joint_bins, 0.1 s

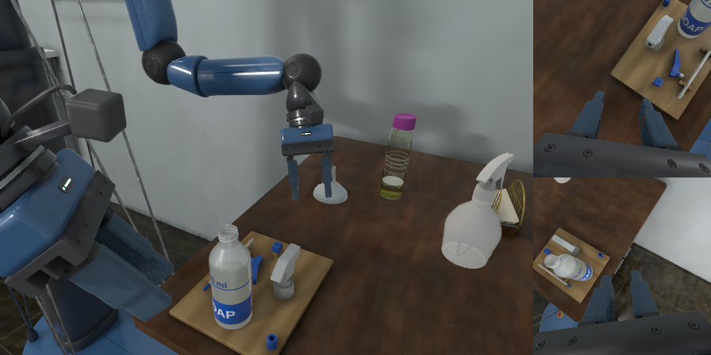R joints 15 3 111 28 -92 132, 528 -224 224, 44 37 -82, 64 -76 0, 27. L joints 5 2 95 24 -80 107, 517 167 113, 31 -37 -88, -90 -42 -14, 50. Torso joints 745. Base. Camera 721 -364 444, -44 77 -47, 87 49 0

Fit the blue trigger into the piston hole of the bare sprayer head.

128 128 128 128 128 128 72 113 137 121 116 120 132 134 128 128 128 128
